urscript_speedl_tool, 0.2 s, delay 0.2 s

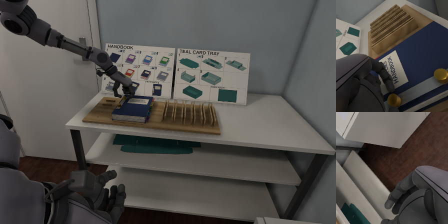R -88 307 265, 15 23 96, 33 91 -27, 16, tips 15 31 124, 22 62 125, 5 62 125, -12 63 122, -31 63 109. L -202 435 917, -1 100 -1, -100 -1 -2, 12, tips 15 -27 108, 23 -65 109, 5 -43 74, -11 -40 66, -27 -38 59. Base. Camera 491, 2 48 88, 100 -5 0

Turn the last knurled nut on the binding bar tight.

speedl(in_tool([0.000, 0.000, 0.000, 0.00, 0.00, 0.00]), a=5) # right
rq_move(212) # right
set_thumb([0.000, 0.000, 0.000]) # right
set_index([0.000, 0.000, 0.000]) # right
set_middle([0.000, 0.000, 0.000]) # right
set_ring([0.000, 0.000, 0.000]) # right
set_little([0.000, 0.000, 0.000]) # right
speedl(in_tool([-0.004, 0.004, -0.001, -0.03, 0.01, -1.50]), a=5) # left
rq_move(221) # left
set_thumb([0.000, 0.000, 0.000]) # left
set_index([0.000, 0.000, 0.000]) # left
set_middle([0.000, 0.000, 0.000]) # left
set_ring([0.000, 0.000, 0.000]) # left
set_little([0.000, 0.000, 0.000]) # left
set_base([0.000, 0.000, 0.00])
